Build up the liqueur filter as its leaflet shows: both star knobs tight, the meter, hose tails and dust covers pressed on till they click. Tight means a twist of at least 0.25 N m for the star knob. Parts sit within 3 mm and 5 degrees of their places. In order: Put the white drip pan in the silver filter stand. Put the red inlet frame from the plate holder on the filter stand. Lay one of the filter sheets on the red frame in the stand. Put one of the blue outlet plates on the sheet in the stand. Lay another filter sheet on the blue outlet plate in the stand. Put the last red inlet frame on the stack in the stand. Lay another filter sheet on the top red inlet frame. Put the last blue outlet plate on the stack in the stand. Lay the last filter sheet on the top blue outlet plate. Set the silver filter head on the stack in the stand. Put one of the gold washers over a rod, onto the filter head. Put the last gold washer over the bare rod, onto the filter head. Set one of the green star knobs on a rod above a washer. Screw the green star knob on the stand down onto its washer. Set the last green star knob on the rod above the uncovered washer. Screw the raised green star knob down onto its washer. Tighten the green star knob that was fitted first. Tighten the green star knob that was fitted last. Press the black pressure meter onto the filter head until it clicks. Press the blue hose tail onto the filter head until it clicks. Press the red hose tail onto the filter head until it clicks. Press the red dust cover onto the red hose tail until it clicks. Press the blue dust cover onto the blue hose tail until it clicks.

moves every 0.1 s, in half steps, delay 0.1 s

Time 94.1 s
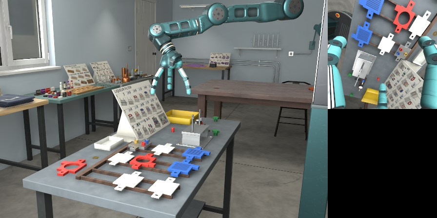C512 R509544575500600500412500547148t500416653i573542653m427542653e555466597

hold
B500500502
B500500508
B500500516
B500500524
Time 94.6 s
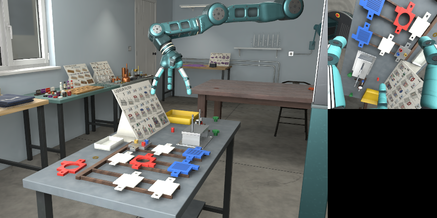C512 R509544572500600500411500546148t500416653i573542653m427542653e555466594

B500500532
R502500498 B500500540
R502500498 B500500547
B500500553
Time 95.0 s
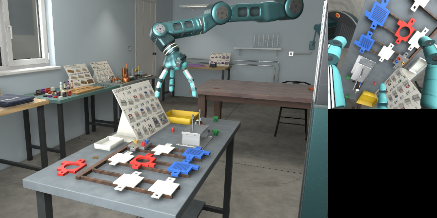C512 R513544558500600500407500537148t500416653i573542653m427542653e556466587

R500500498 B500500559
B500500565
B500500570
R502500498 B500500574
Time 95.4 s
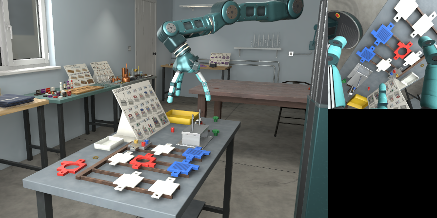C512 R524544534500600500402500520148t500416653i573542653m427542653e561466570

B500500578
B500500581
B500500583
B500500585
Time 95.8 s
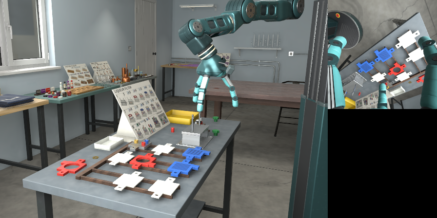C512 R547544501500600500400500494148t500416653i573542653m427542653e575466544

B500500586
B500500586
B500500585
B500500583
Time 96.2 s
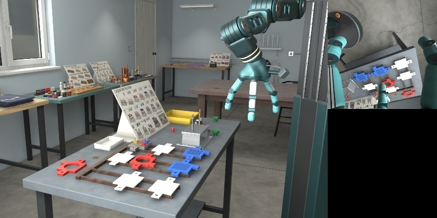C512 R572544480500600500404500472148t500416653i573542653m427542653e587466530

B500500581
B500500578
B500500574
B500500570
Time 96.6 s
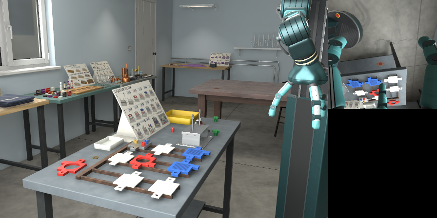C512 R608544463500600500415500448148t500416653i573542653m427542653e612466513

B500500565
B500500558
B500500552
B500500546
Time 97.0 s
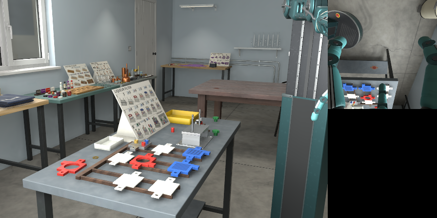C512 R634544456500600500425500434148t500416653i573542653m427542653e629466507

R496498500 B500500539
B500500532
B500500523
B500500515
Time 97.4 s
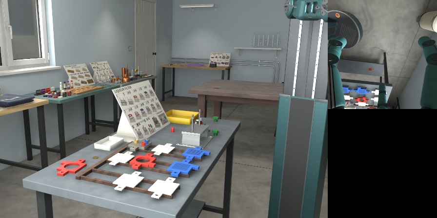C512 R648543455500600500432500427148t500416653i573542653m427542653e638466505

R496500502 B500500507
B503500499
B511500489
B522500477
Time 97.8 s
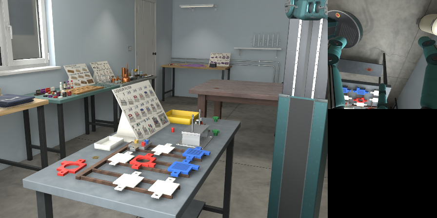C512 R647543454500600500432500427148t500416653i573542653m427542653e637465503

B533499467
B543498457
R489504492 B552498449
B558497444
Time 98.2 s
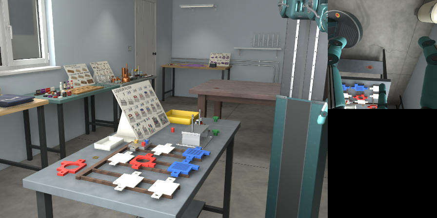C512 R617543443500600500424500435148t500416653i573542653m427542653e613466494

B563496438
R496500505 B567496435
B569496434
B569496433
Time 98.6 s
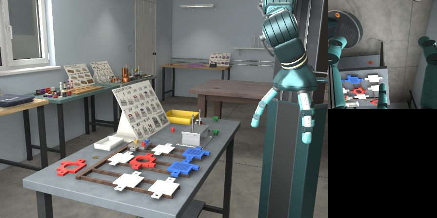C512 R573543436500600500414500448148t500416653i573542653m427542653e583466487

B568496433
B565496437
B560496441
B553497449
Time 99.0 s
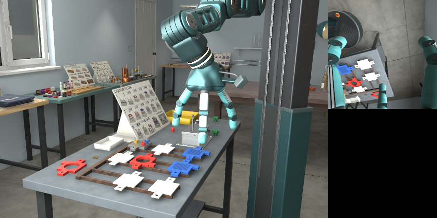C512 R520544436500600500406500466148t500416653i573542653m427542653e540465484

R506496502 B546498457
B537498466
B527499474
B516499486
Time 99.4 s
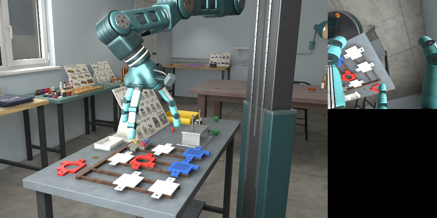C512 R485544442500600500402500479148t500416653i573542653m427542653e507466488

R509498500
hold
hold
hold
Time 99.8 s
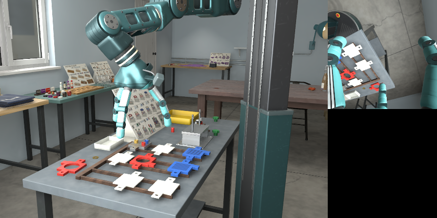C512 R485543442500600500402500479148t500416653i573542653m427542653e505466488

hold
hold
hold
hold
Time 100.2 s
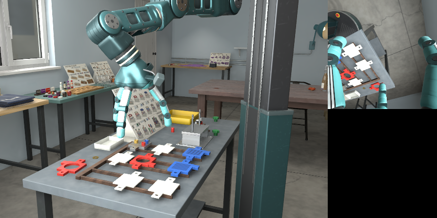C512 R483544442500600500402500479148t500416653i573542653m427542653e505466488

hold
hold
Rt500501500i499500500m501500500
Rt500507500i494497500m506497500
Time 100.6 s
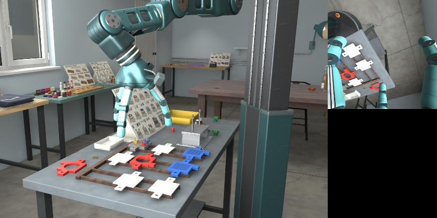C512 R484543442500600500402500479148t500416653i573542653m427542653e505466488

Rt500512500i490494500m510494500
Rt500511500i490494500m510494500
Rt500509500i491495500m509495500
Rt500506500i491495500m509495500
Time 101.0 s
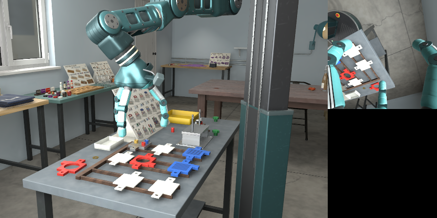C512 R484544442500600500402500479128t500428653i562536653m438536653e505466488

Rt500505500i491495500m509495500
Rt500505500i491495500m509495500
Rt500506500i491495500m509495500
Rt500508500i491495500m510495500
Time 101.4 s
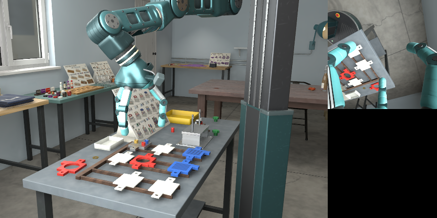C512 R484544442500600500402500479107t500435653i552530653m448530653e505466488

Rt500508500i490494500m510494500
Rt500508500i490494500m510494500
Rt500508500i490494500m510494500
Rt500508500i490494500m510494500
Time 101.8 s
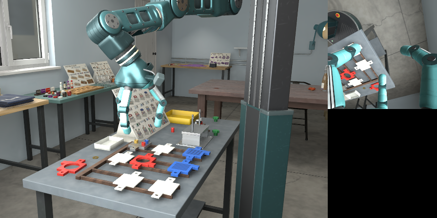C512 R484544442500600500402500479080t500446653i539523653m461523653e505466488

Rt500508500i489494500m511494500
Rt500512500i491495500m506497500
Rt500512500m505497500
Rt500513500m504498500
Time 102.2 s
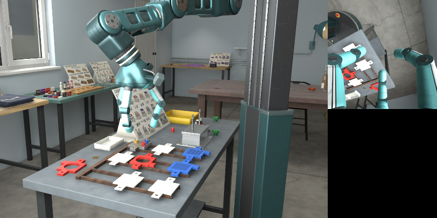C512 R484544442500600500402500479056t500459653i529517653m470517653e505466488

Rt500502499i496498499m504497499
Rt500508497i488493495m513492495
Rt500504500i499500500m501500500
Rt500508499i493496498m507496498
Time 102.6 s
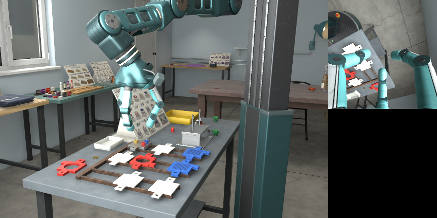C512 R484544442500600500402500479038t500468651i521512650m479512650e505466488

Rt500501501i506504502m494504502
hold
hold
hold
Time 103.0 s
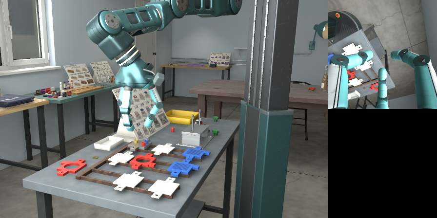C512 R484544442500600500402500479045t500469652i526515652m474515652e505466488

R497500501
R491502500497498501500
R481504501493496501500
R469506504489494503500
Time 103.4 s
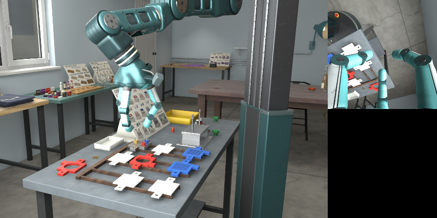C512 R482544442500600498402499478046t500469652i527516652m473516652e504467489

R455508504486490506500
R444508507482486509500
R433510512479484509500
R424508516477482510500
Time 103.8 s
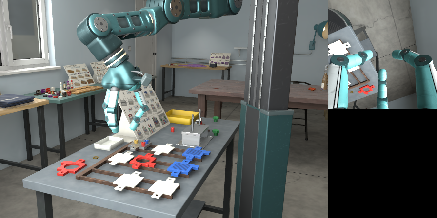C512 R472545443496599487405492471046t500469652i527516652m473516652e501470492

R418510522475480514500
R412508530474476516500e471536546
R407508539472472519500
R408506551474470520500
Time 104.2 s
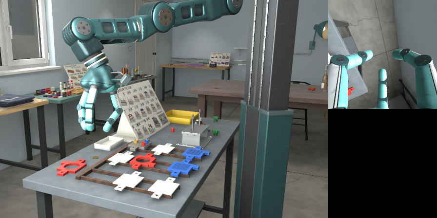C512 R452547449489593465413474457046t500469652i527516652m473516652e493478503

R408504562476468524500
R412502576477466526500
R419502589481464528500
R427502600485462528500
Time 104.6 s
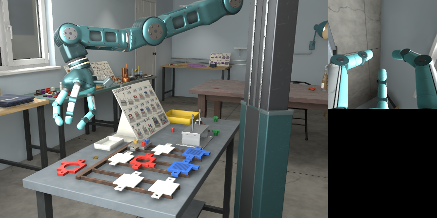C512 R433548464485583447433452444046t500469652i527516652m473516652e488489517

R438502610488460527500
R449504622492458528500
R461506631498458529500
R471506641504458527500
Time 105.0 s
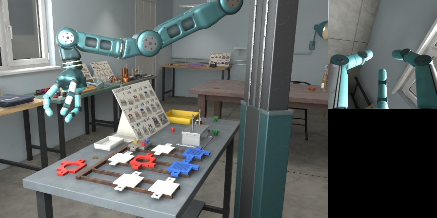C512 R422548489486577437463437431046t500469652i527516652m473516652e486498533

R481506653511462526500
R487504667518464525500
R493502681525468525500
R501500691533472519500
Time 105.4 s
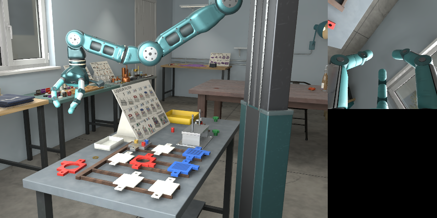C512 R418549519488580441491440420046t500469652i527516652m473516652e488505545

R515496695538478513500
R524490694541482508500
R537488687541486504500
R548486670538490500500
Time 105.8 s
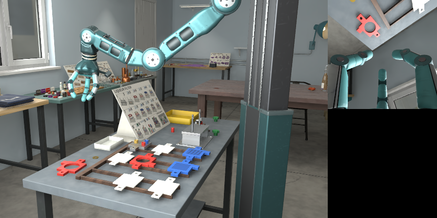C512 R422548561488592463509464407046t500469652i527516652m473516652e492511559

R555482653537492495500
R558482635533494493500
R558482614528496490500
R554484594523498490500
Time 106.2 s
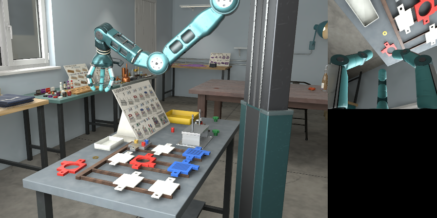C512 R436544596494599488514489402046t500469652i527516652m473516652e498516571

R547484574519500490500
R537488554515500492500
R525492534510500494500
R513496518506500497500
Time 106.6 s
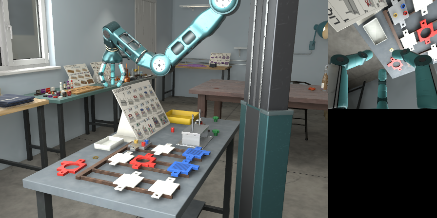C512 R444542609499600499514499401046t500469652i527516652m473516652e501518574

R505498507
hold
hold
R498524499
R498552499
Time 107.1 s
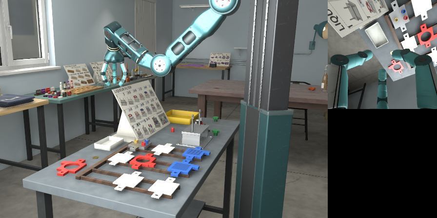C512 R445541610500600500514500401046t500469652i527516652m473516652e501518574

R501580498
R501600498
R501614498
R501618498500500500500
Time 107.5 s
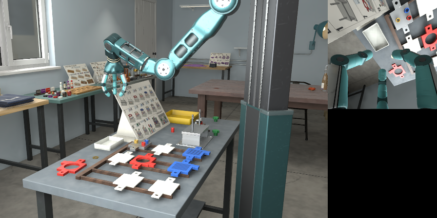C512 R445557610500600500514500401046t500469652i527516652m473516652e506522573

R500610500
R500596500
R500572500
R501548498
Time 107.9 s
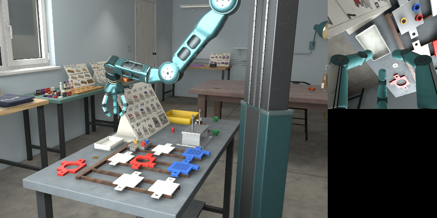C512 R445582610501600500514500401046t500469652i527516652m473516652e509525571

R501522498
R500506500
R500500500
hold
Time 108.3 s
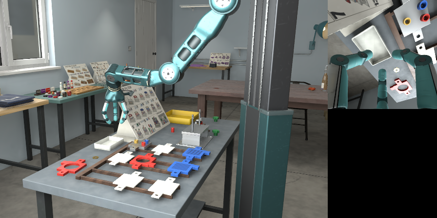C512 R445587610500600500514500401046t500469652i527516652m473516652e509525571

hold
R500510500e499508502
R500526500e499524502
R500542500e499538502
R500550500e499542502
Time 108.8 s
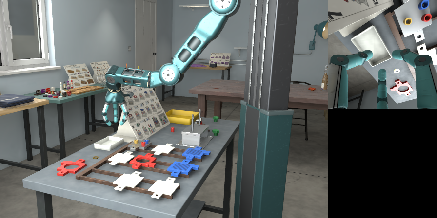C512 R445590610500600500514500401046t500469652i527516652m473516652e509530571

R500550500e499542502
R500544500e500542500
R500538500e500542500
R500528500e500542500
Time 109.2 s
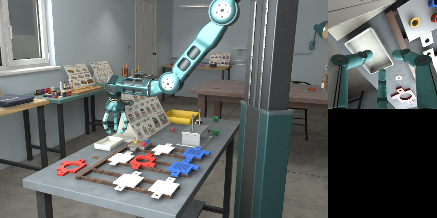C512 R445601610500600500514500401046t500469652i527516652m473516652e509539571

R500514500e500528500
hold
hold
hold
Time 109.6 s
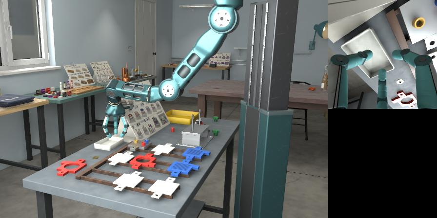C512 R445603610500600500514500401046t500469652i527516652m473516652e510542571

hold
R500516500t500502500i498499500m502499500
R500532500t500504500i496498500m504498500
R501542498500502500500
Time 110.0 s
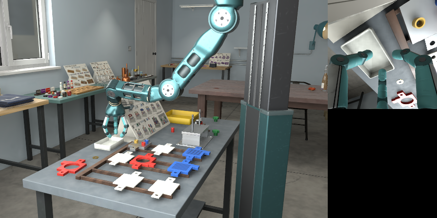C512 R445606610500600500514500401045t500470652i526515652m473515652e509542571

R501542498t500504500i496498500m504498500
R501536498t500504500i496498500m504498500
R500526500t500504500i496498500m504498500
R500514500t500504500i496498500m504498500
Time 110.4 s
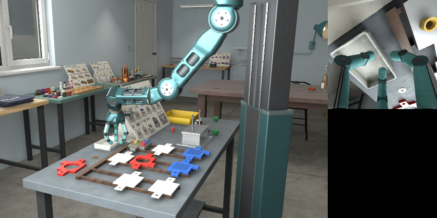C512 R445614610500600500513500401034t500475652i522513652m478513652e508541572

Rt500504500i496498500m504498500
Rt500504500i496498500m504498500
Rt500504500i496498500m504498500
Rt500504500i496498500m504498500
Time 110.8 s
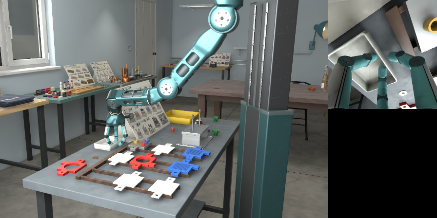C512 R445615610500600500513500401024t500480652i518510652m482510652e508541572

Rt500504500i496498500m504498500
Rt500504500i496498500m504498500
Rt500504500i496498500m504498500
Rt500504500i496498500m504498500
